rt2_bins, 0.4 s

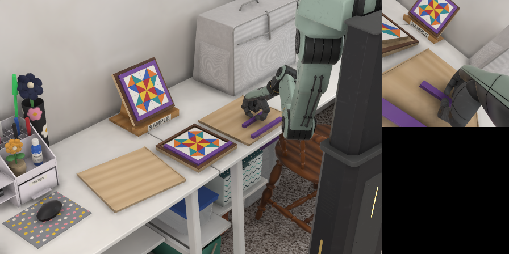R 592 -297 17, 0 0 -100, 99 15 0, 2, tips 22 39 128, 24 69 131, 8 52 88, -14 49 77. Base. Camera -896 1241 1283, 66 -54 -53, -63 -78 1

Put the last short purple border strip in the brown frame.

0 128 132 155 127 128 120 255 129 129 128 129 126 128 128 128 124 128 128 126 128 128 128
